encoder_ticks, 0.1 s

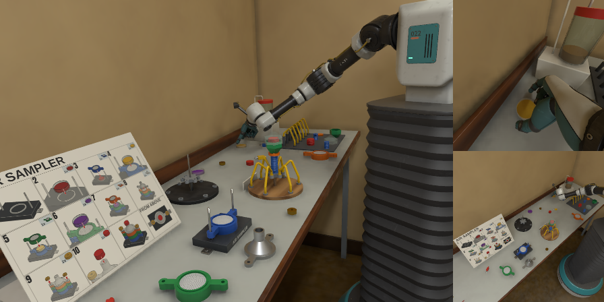R joints -19 60 62 17 -62 155, 184 -817 41, 32 -42 -85, -80 -60 0, 48, tips 15 3 125, 15 90 125, 6 43 74, -10 40 66, -22 39 59. Torso joints 401. Base. Camera 1117 552 461, -50 -82 -28, -84 54 -7
1828,2726,2751,2242,1343,3807,48,15,3,125,15,90,125,6,43,74,-10,40,66,-22,39,59,401,0,0,2048

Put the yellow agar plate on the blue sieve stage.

1832,2723,2747,2238,1345,3805,48,15,4,125,15,90,126,6,43,74,-10,40,67,-21,39,59,401,0,0,2048
